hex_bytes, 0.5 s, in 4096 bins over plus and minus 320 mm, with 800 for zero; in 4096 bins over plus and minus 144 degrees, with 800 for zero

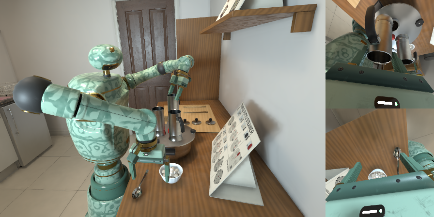R -69 427 503, 0 100 0, -98 0 19, 110. L 43 278 978, -41 88 -25, 52 0 -85, 67. Base. Camera 1388, -2 33 94, 100 6 0

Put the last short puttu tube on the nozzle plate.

8008008008008008000007EB8F284082C8028517C8800800800
